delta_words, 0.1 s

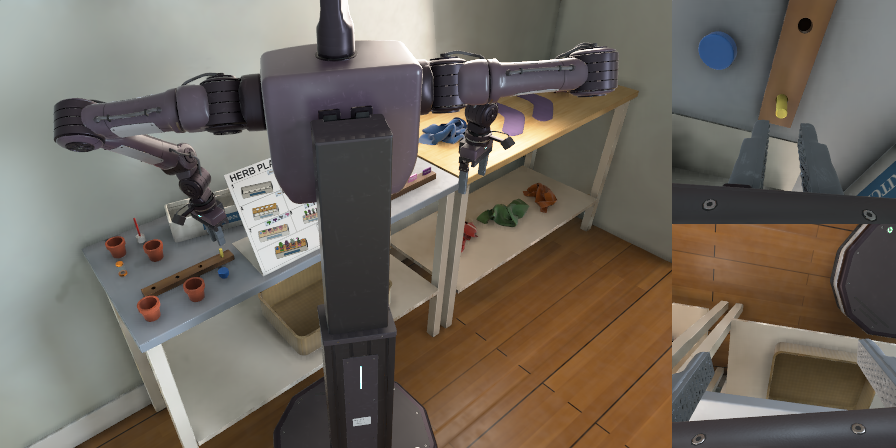R 353 787 1259, 0 100 0, -62 0 -79, 110. L -376 905 1177, 9 99 10, -75 0 67, 22. Base. Camera 985, -2 59 81, 100 4 0

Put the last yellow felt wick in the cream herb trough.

R right 0 L right 2 down 2 near 2 tipaway 0 B500500500
